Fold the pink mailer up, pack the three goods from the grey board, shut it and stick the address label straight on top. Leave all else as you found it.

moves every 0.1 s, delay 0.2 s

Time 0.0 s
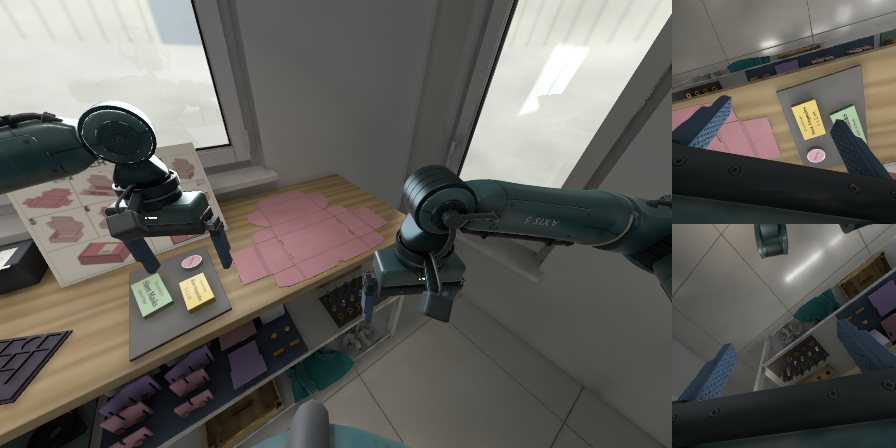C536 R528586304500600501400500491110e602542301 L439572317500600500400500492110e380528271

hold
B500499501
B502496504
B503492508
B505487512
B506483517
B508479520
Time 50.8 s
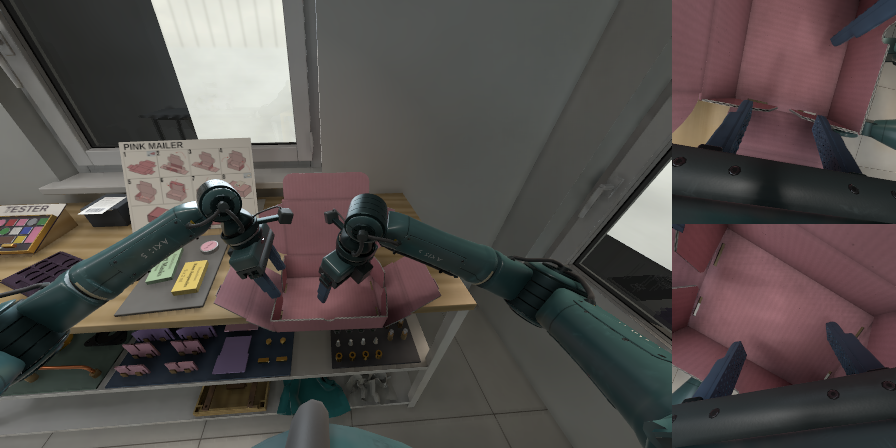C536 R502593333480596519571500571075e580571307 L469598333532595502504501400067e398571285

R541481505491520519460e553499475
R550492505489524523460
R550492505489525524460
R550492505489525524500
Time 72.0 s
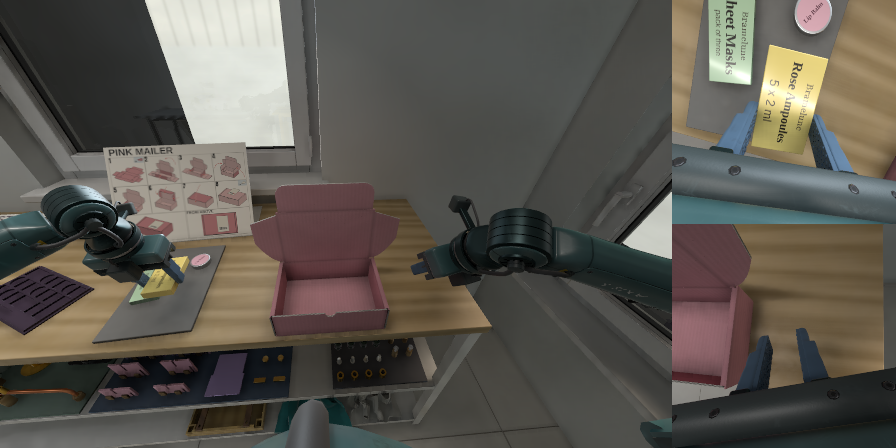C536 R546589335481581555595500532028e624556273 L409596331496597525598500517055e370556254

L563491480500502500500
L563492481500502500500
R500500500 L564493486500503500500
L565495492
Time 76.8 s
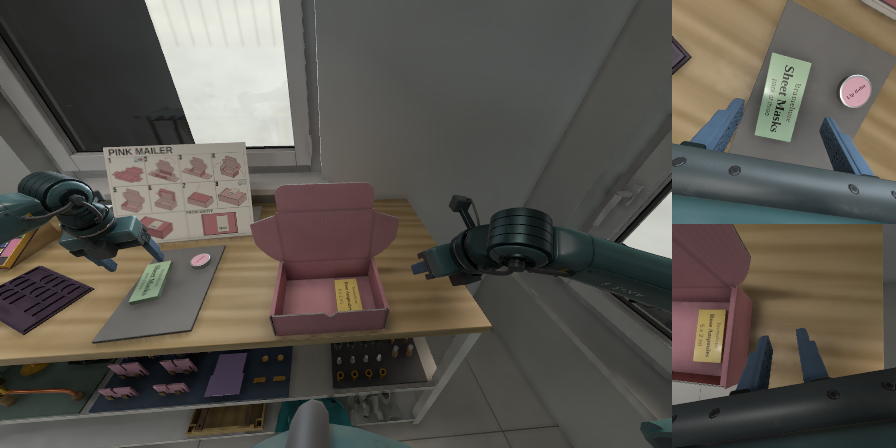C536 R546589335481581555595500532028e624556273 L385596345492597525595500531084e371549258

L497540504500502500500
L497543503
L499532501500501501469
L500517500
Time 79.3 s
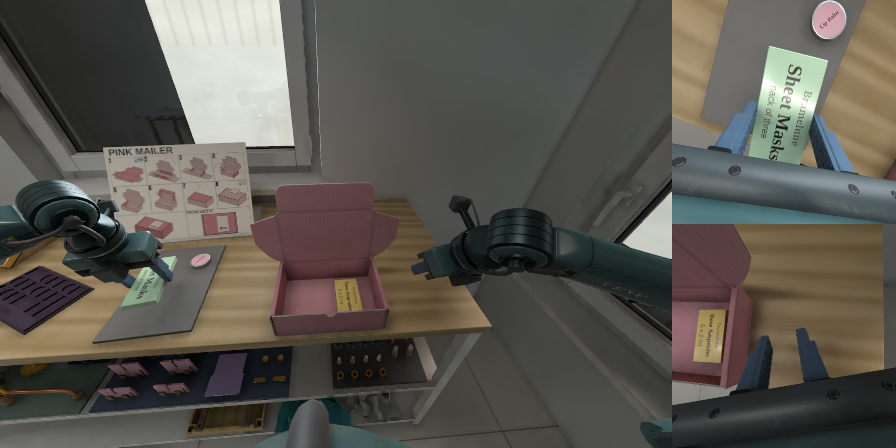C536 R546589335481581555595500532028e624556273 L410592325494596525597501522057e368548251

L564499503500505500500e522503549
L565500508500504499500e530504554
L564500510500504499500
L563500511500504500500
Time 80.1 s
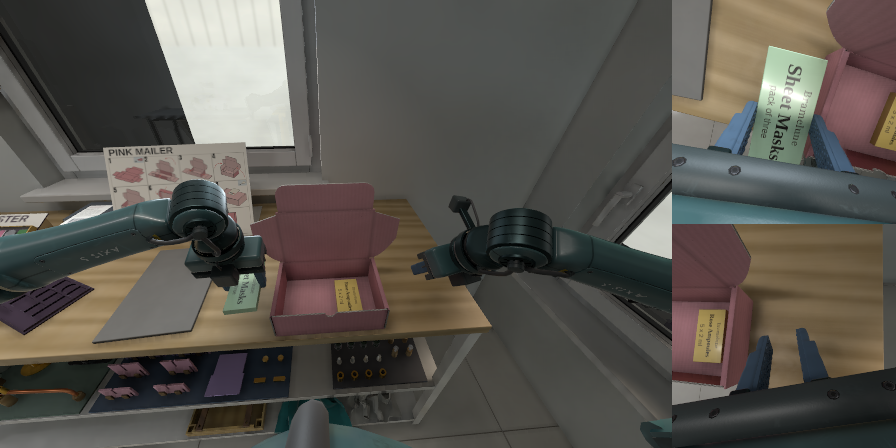C536 R546589335481581555595500532028e624556273 L462592325497597525599501510057e396551289

L545532512
L529545508
L514547504e512520501
L504539501501500500513
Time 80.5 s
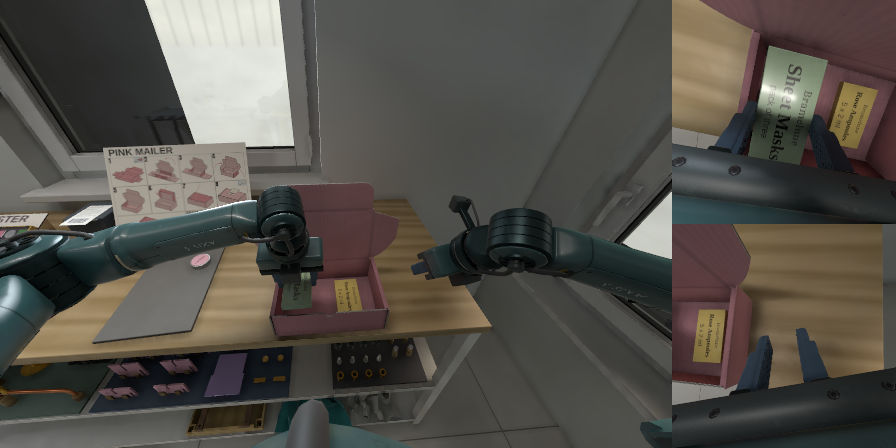C536 R546589335481581555595500532028e624556273 L483601330497597525600501508057e413558298

L500523500
L499508500
hold
L499497500
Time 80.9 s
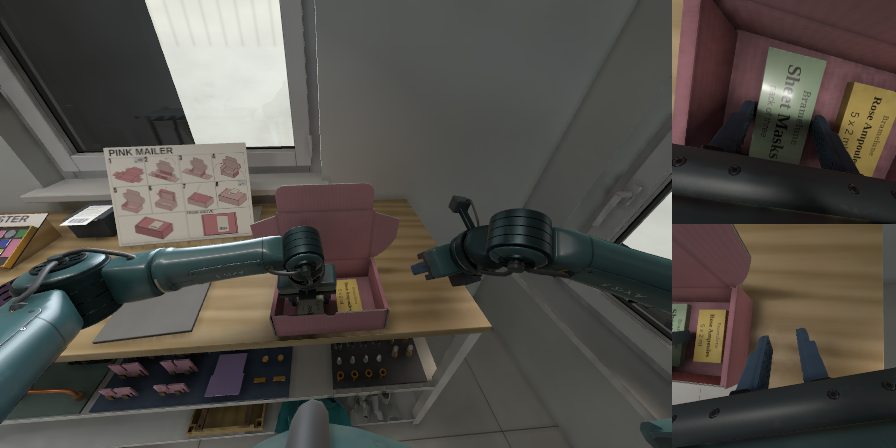C536 R546589335481581555595500532028e624556273 L486615331497597526600501508070e414562298

L500481500
L500462500
L497451496
L489451492500500500507
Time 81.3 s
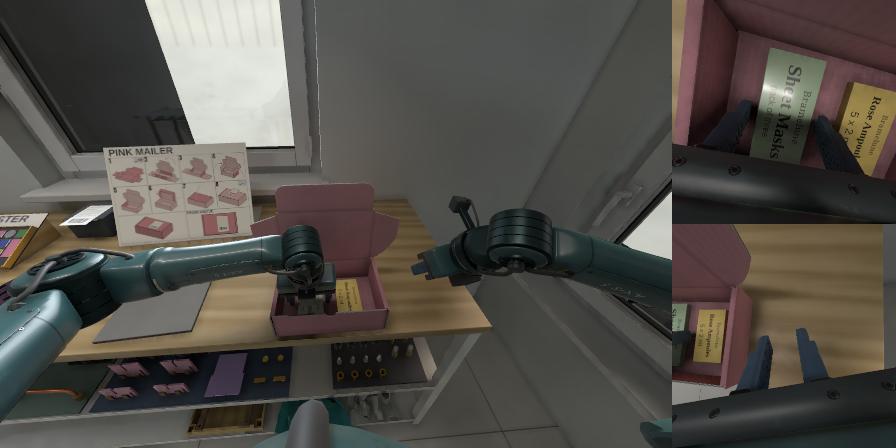C536 R546589335481581555595500532028e624556273 L485607331497597526600500508070e414558298

L466468488
L442487487
L429498489
L427501494
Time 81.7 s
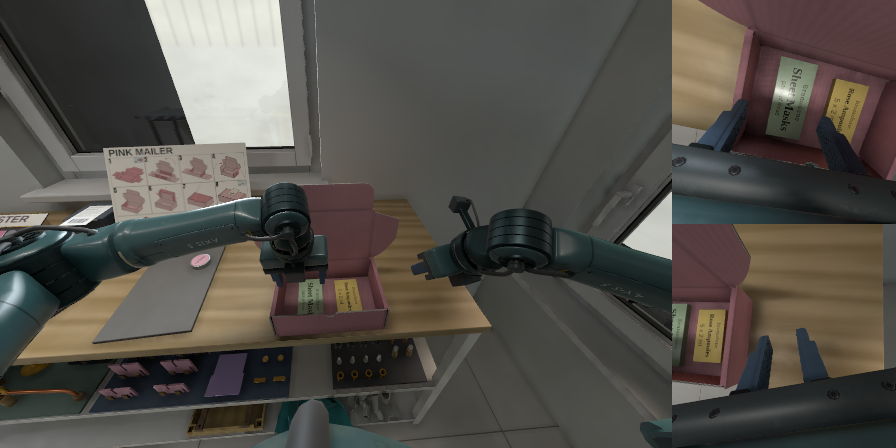C536 R546589335481581555595501532028e624556273 L476593327497596526600500508077e401552293

L430502506
L433503520
L439503534
L444504544
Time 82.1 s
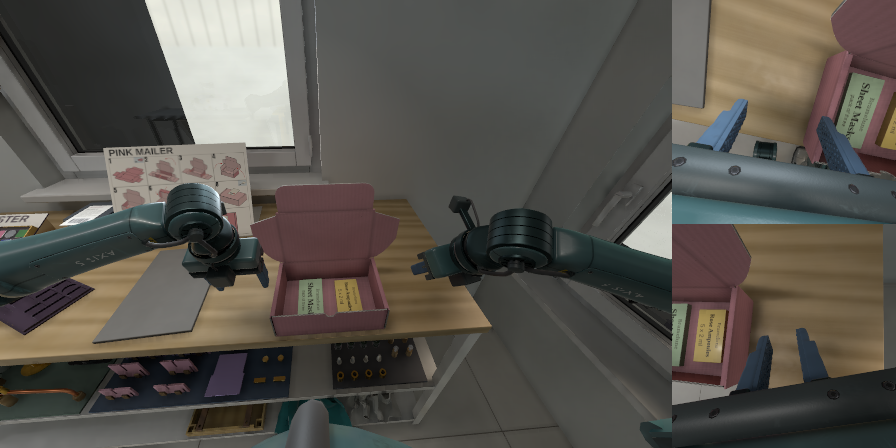C536 R546589335481581556595500532028e624556273 L443593329498597526600500508077e381552275

L446505549
L447505550e503497505
L448505550e508496512
L452504548
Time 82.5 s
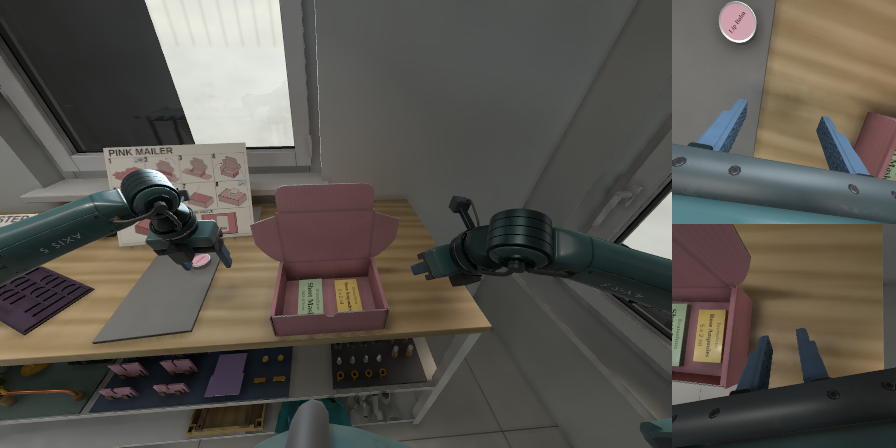C536 R546589335481581555595500532028e624556273 L420595349498597525600500508077e379551273

L470503530
L489501512
hold
hold
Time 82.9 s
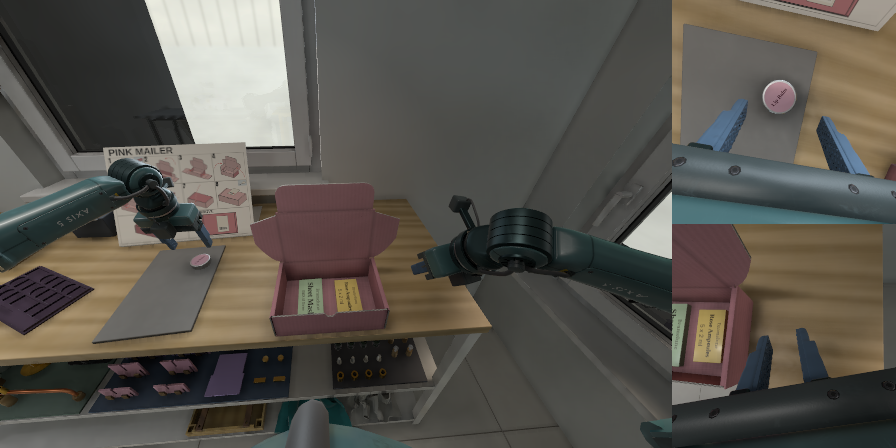C536 R546589335481581556595500532028e624556273 L407596362498597525600500508077e383550277

hold
hold
L500522503
L498542505
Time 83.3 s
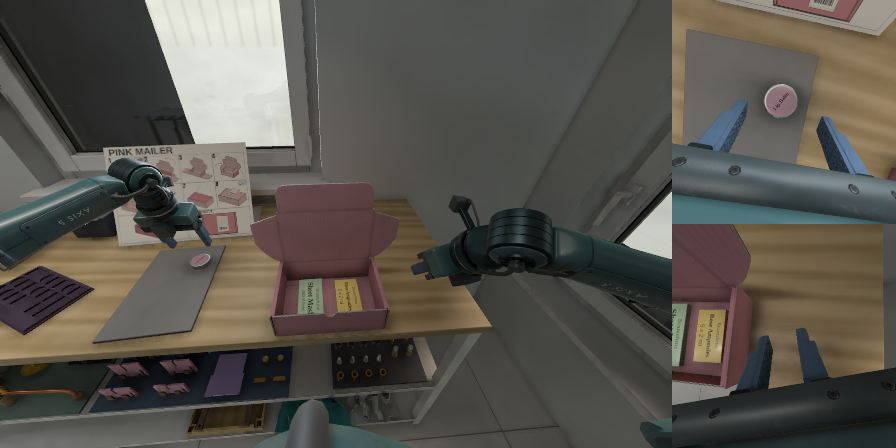C536 R546589335481581555595500532028e624556273 L407596362498597526600500508077e383550277

L498545504
L499532501500500500469
L500517500
hold
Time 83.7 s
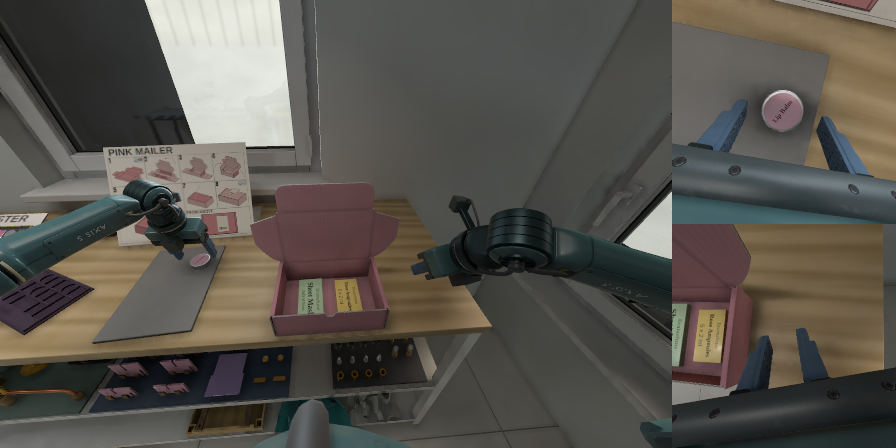C536 R546589335481581555595500532028e624556273 L407611363498597526600500508077e384556277

hold
hold
L500500500500500500493
L500498500
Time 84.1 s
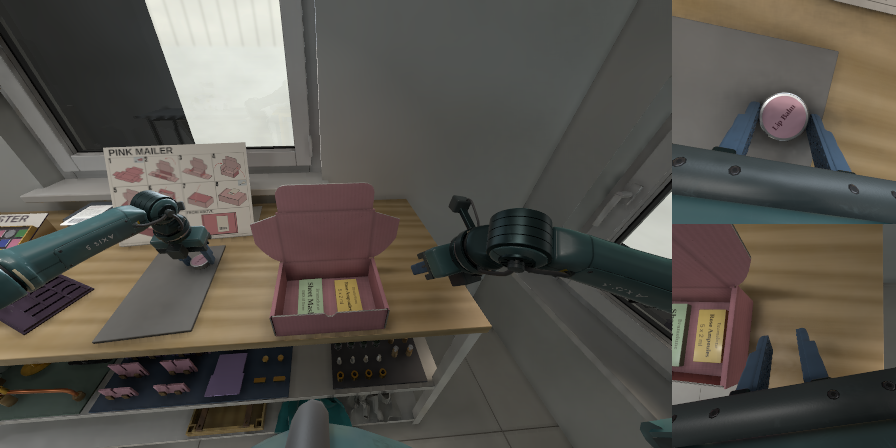C536 R546589335481581555595500532028e624556273 L406613363498597526600500508050e384557278

L500490500
L500478500
L500462500
L501453500
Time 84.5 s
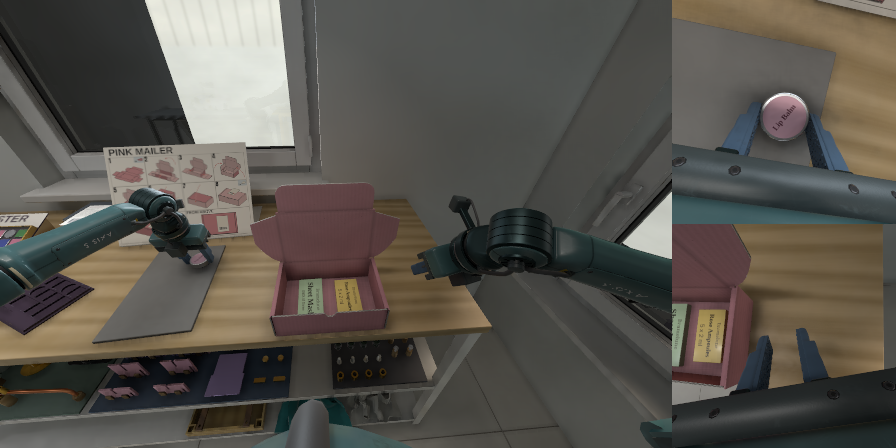C536 R546589335481581555595500532028e624556273 L406609363498597526600500508049e384555278

L501465500
L500487500
hold
hold
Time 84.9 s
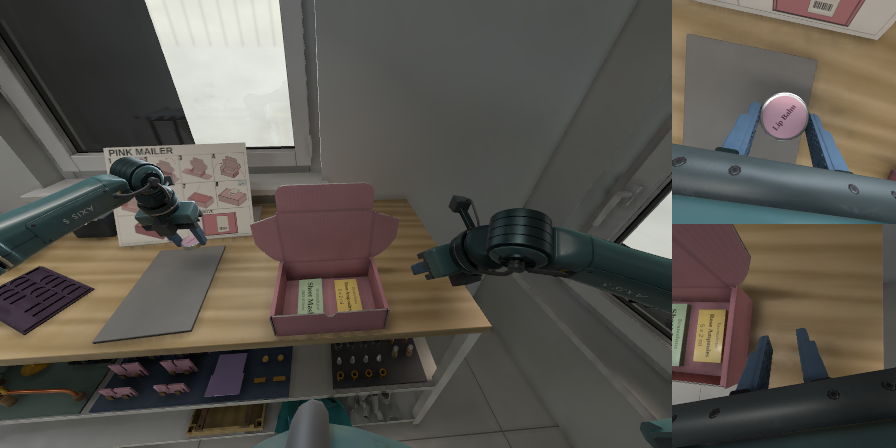C536 R546589335481581556595500532028e624556273 L407596363498597526600500508049e384551278

L516498480
L532496460
L539494450
L539494451
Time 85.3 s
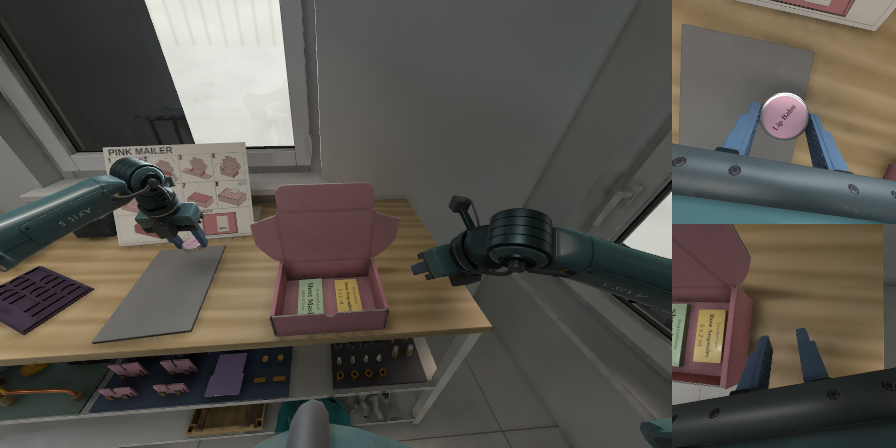C536 R546589335481581555595500532028e624556273 L413595355497596526600500508049e380551274

L539495451
L540495451e494495492
L541495453e498496498
L544496458
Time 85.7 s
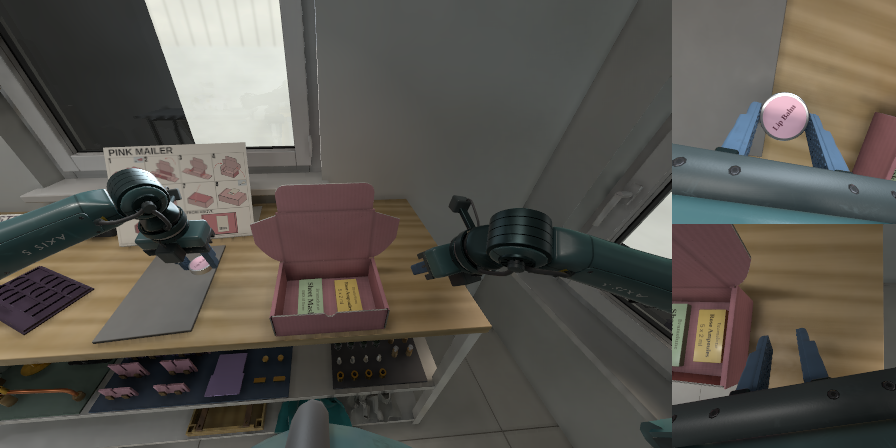C536 R546589335481581555595500532028e624556273 L429593335497596526600501508049e376550268

L552497474
L559499492
L563500505
L562501511500501499500
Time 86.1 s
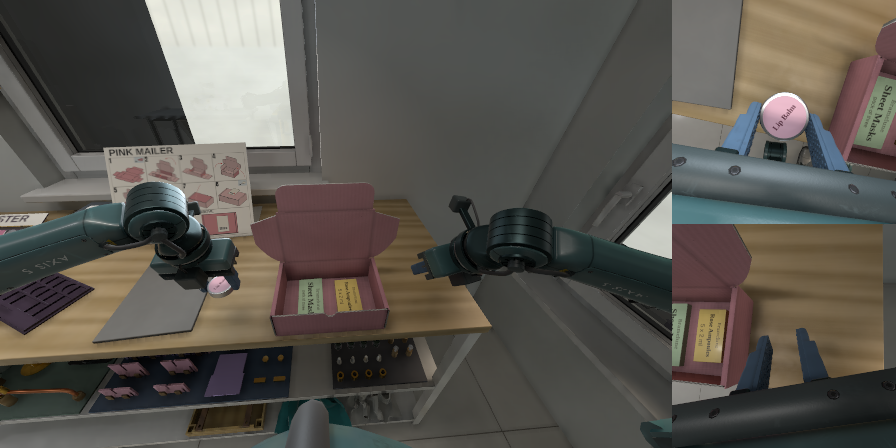C536 R546589335481581555595500532028e624556273 L450591323497597526600501508049e384550278

L561505514e550502539
L558512515e551503533
L548526514
L537539511
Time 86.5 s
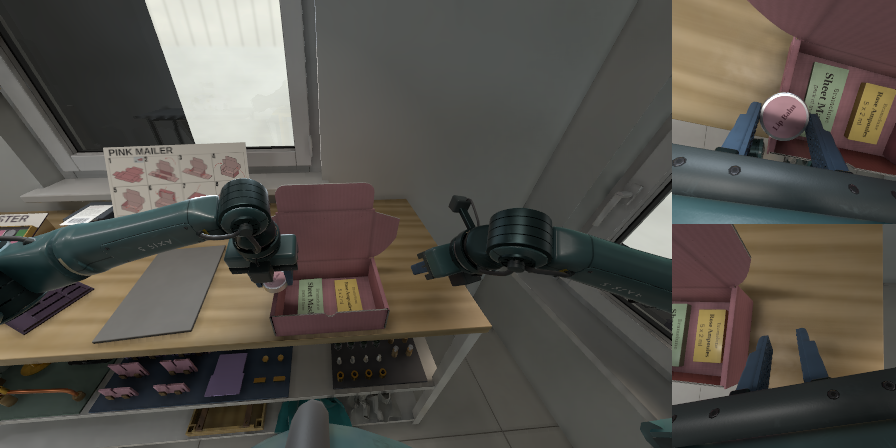C536 R546589335481581555595500532028e624556273 L478595329498597525600501507049e404552295

L520542506
L507536502501500500514
L500522501
hold
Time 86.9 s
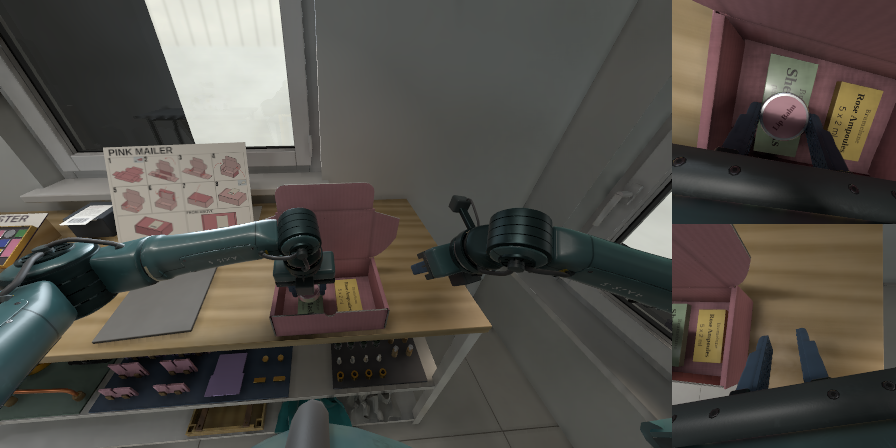C536 R546589335481581555595500532028e624556273 L485611331497597526600501508056e414559298

hold
L499498500
L500486500
L499472499
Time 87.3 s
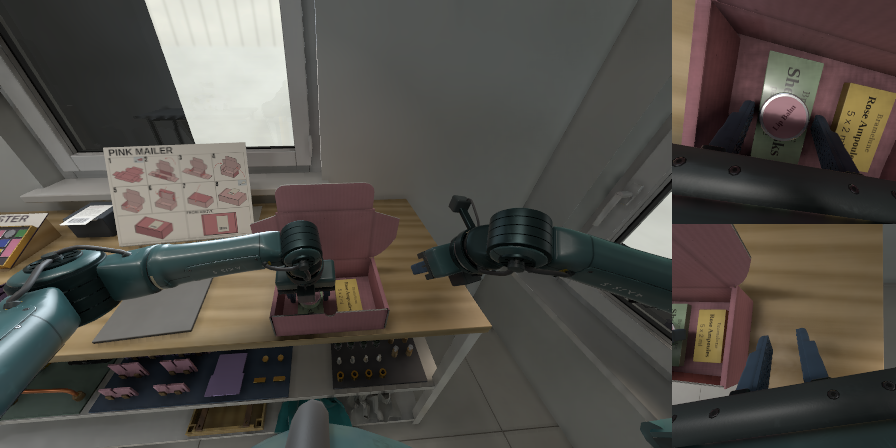C536 R546589335481581555595500532028e624556273 L485611331498597526600500508063e413560298

L497458496
L494454493
L495469494
hold
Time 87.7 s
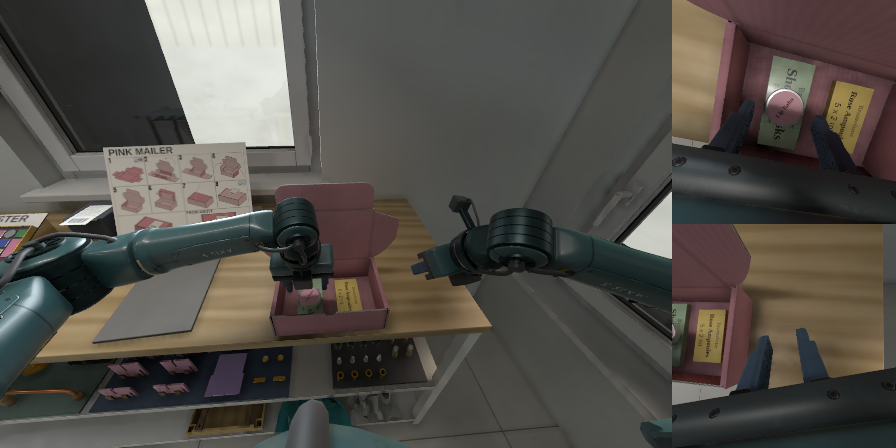C536 R546589335481581555595500532028e624556273 L484596330498596526600500507063e412553299

hold
hold
R500498504504490504528 L478500502515500501477
R501496508509480509500 L459502505529500502467
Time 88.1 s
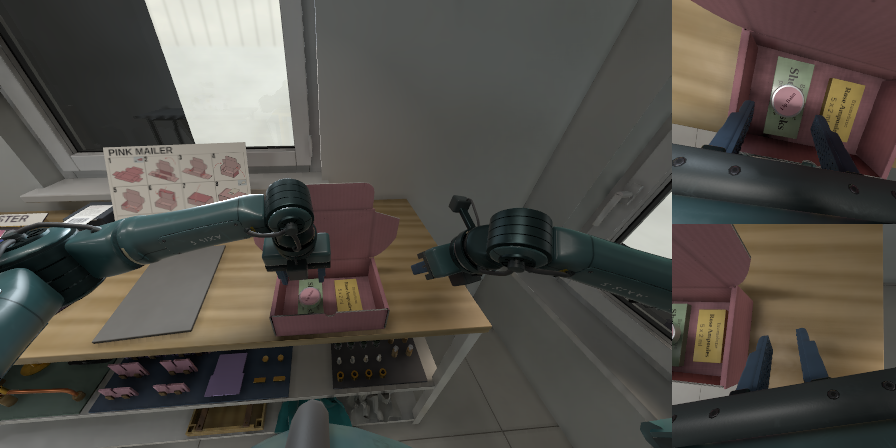C536 R546589335479581556594501534028e624556273 L483593329498596528600500507063e412552298

R502494509511475512500 L460516507527500502500
R502494509511475512500 L474532510517500502500
R502494510510477512500 L487535511508500501500
R502494508509479511500 L495527508e496510495
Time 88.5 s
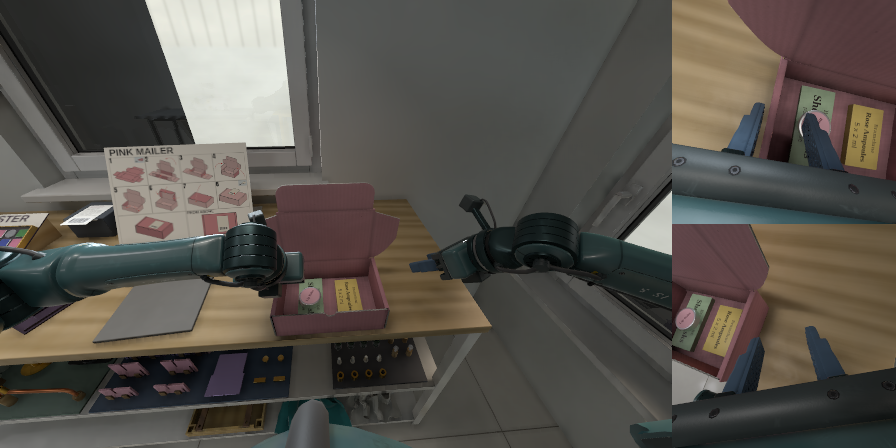C536 R546587338452569554579507561055e630551260 L469600332496582557600500508034e397556290

R502495508509480510500 L499517505500500500470
R502497509509480509500 L500508502
R501496509510480509500
R500495509510478511500
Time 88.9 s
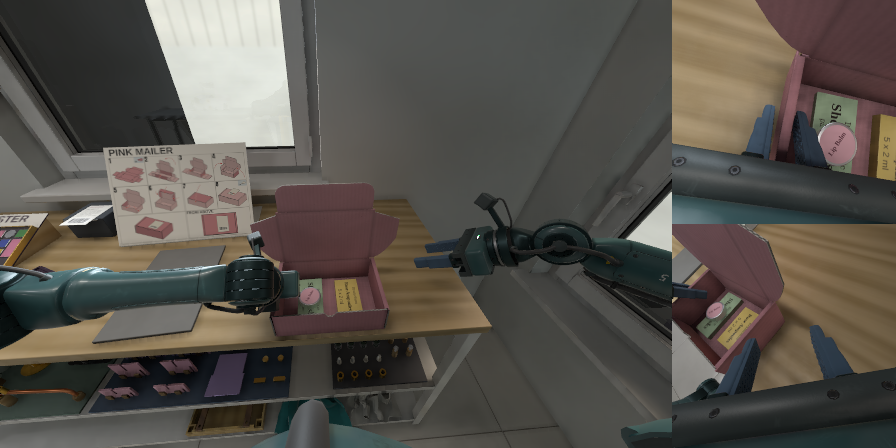C536 R547585342426552542553507584056e631550257 L468608335496581558600500507010e396559288

R499496511510476512500
R497494523509476514500
R495493534507477516500
R492494537504481515500
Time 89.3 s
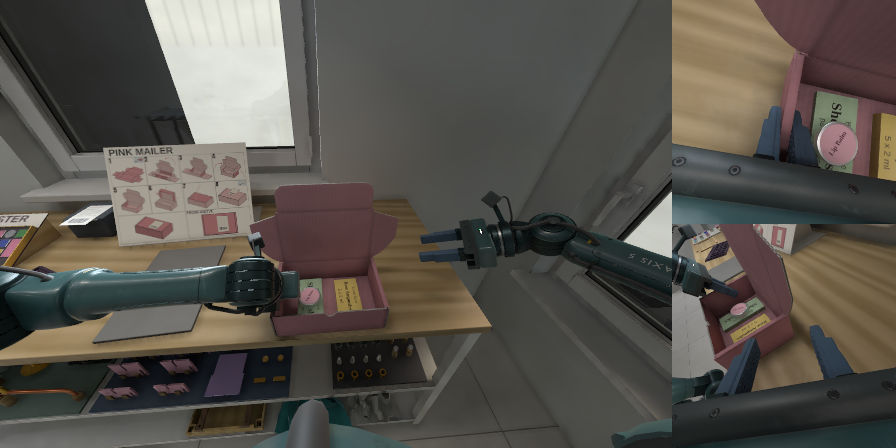C536 R547583348409535523525503597056e627560266 L468608335496581558600500507009e396559288

R492497534502485512500
R492498532501487511500
R483498527501489509500
R463499517500493506500
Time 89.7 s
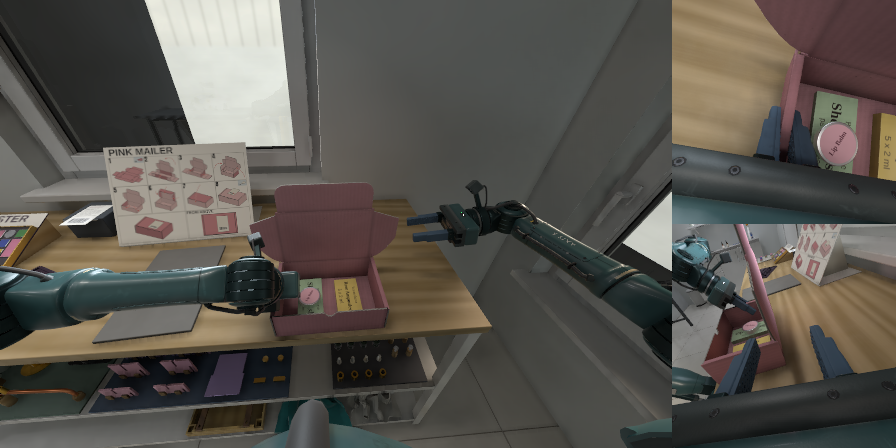C536 R543581364401513498498501600056e609571288 L468608335496581558600500507009e396559288

R458500508500496503500
R475501503
hold
hold
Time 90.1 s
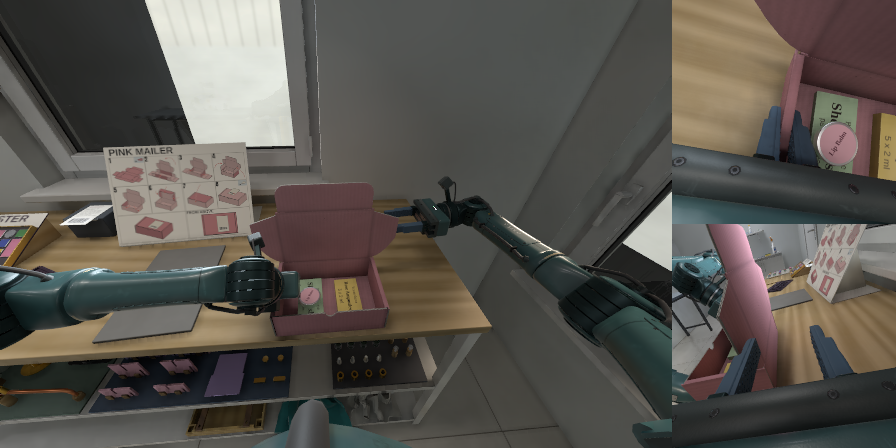C536 R531581367401508492492500600056e597573297 L468608335496581558600500507009e396559288

hold
R500500500
R500499498501500500500
R502498485508500501500
R503497471516501501500
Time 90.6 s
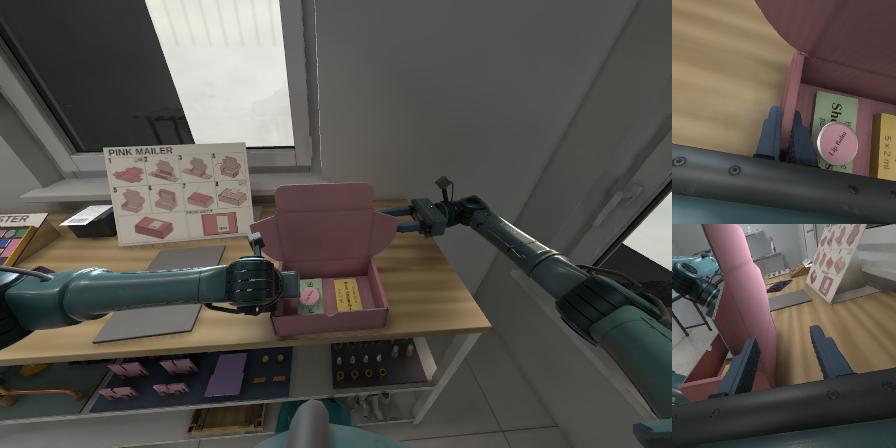C536 R531580366401509492492498600056e597573297 L468608334496581558600500507009e396559288

R502498466518501501500
R498500471515500501500
R494503477510499501500
R490504480
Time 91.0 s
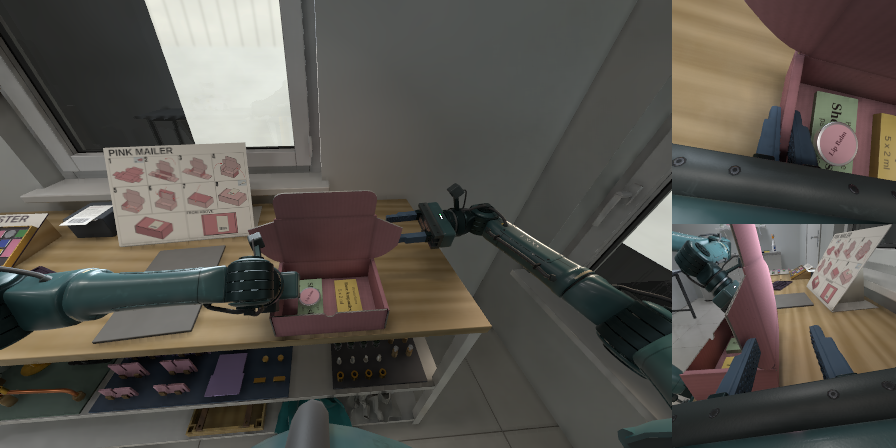C536 R531580355400509496494477597055e608576285 L468608334496581559600500506009e396559288

R487504486498499500500
R484503491493499499500
R481501497490500499500
R480500501489500499500
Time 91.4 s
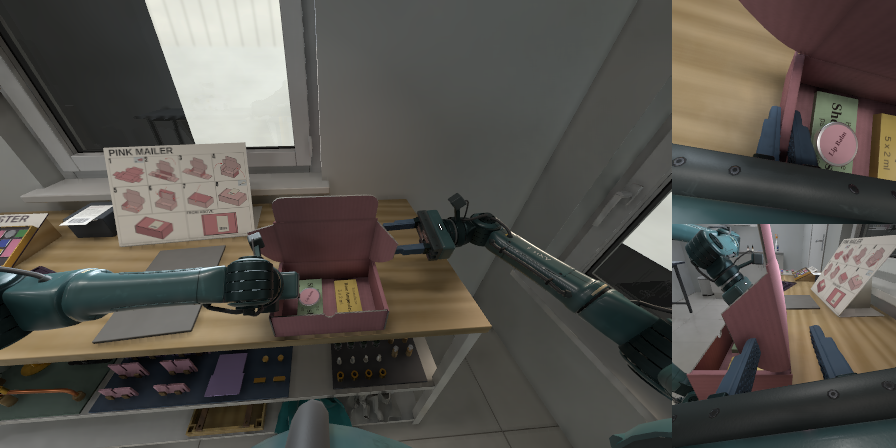C536 R526581349401509494493480598056e610578282 L468608334496581558600500507009e396559288

R480499501491500500500
R482499499494500500500
R484499500
R486500504499500500469
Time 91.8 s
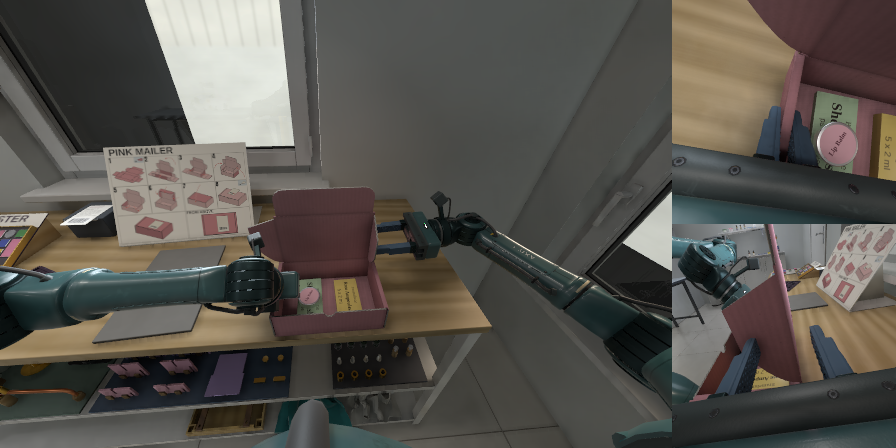C536 R519581349401508493493491599056e607578285 L468608334496581558600500507009e396559288

R487500505
R488500502500501500460
R490499502501501500460
R492500502500500500463
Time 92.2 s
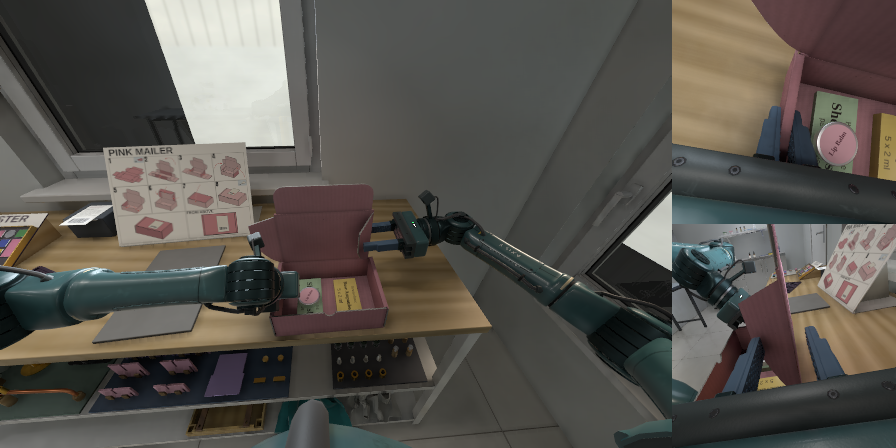C536 R513581350401508493493492599033e604579287 L468608335495581558600500508009e396559288

R495500502
hold
hold
hold
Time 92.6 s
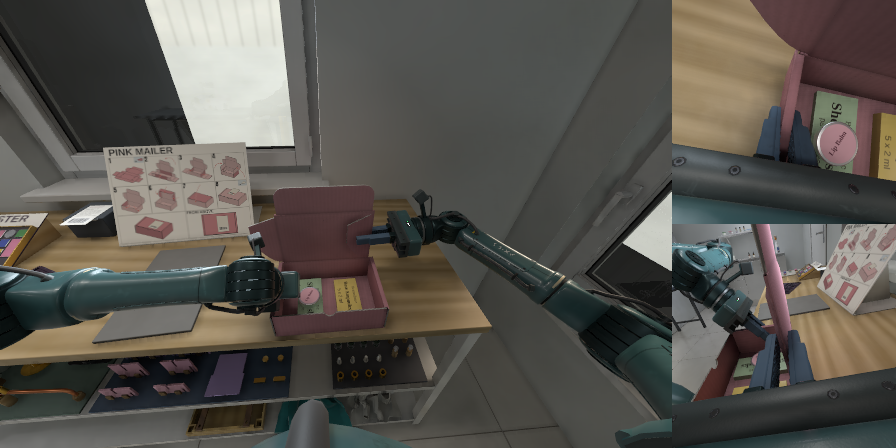C536 R511581350401508493492492599008e603579289 L468608335496581558600500507009e396559288

L500500500500500500521
hold
hold
L499500500500499500500
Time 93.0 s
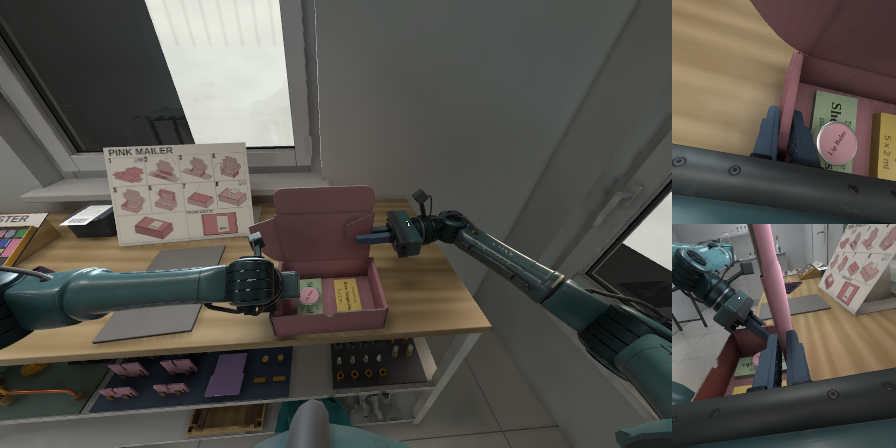C536 R511581350401508493492492599007e603579289 L468608335496581558600500507026e396559288

L500498499
L501477492
L501453485500501500526
L494454486502511499500
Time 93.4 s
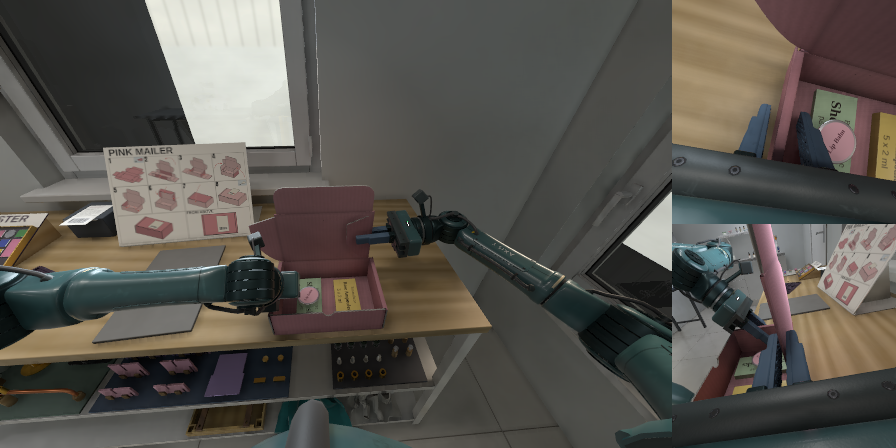C536 R511581350401508493492492599007e603579289 L468604333495581558600500507030e396558288

L486471490503523499500
L481481494504529499500
L481482496504530499500
L481484499506530497500
